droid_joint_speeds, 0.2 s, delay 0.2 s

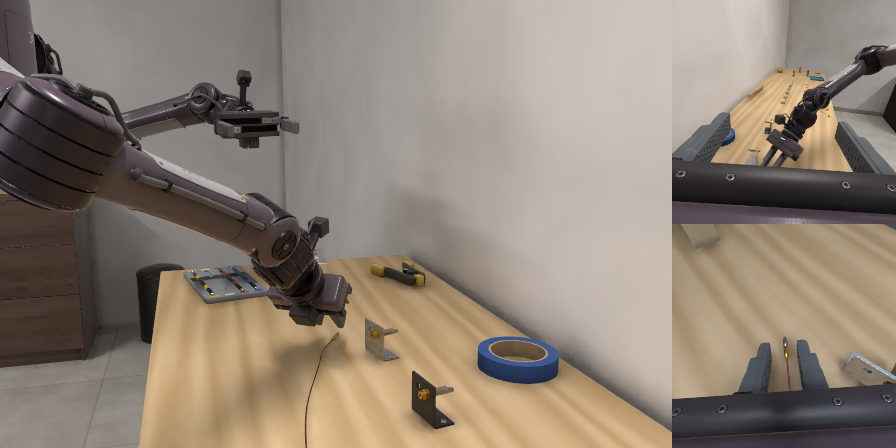R joints 57 50 -88 92 -20 -2 -118, 563 -90 42, 44 61 -66, 81 -58 0, 26. L joints 23 58 -19 109 -45 39 -128, 493 115 335, 17 -98 -7, -99 -17 -2, 110. Torso joints 778. Camera 355 -1006 373, 23 95 -19, 97 -24 -1

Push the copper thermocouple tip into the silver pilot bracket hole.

[-0.04, -0.16, -0.04, -0.25, 0.04, 0.14, -0.11, 0.76, 0.00, 0.00, 0.00, 0.00, 0.00, 0.00, 0.00, 0.00, 0.000]
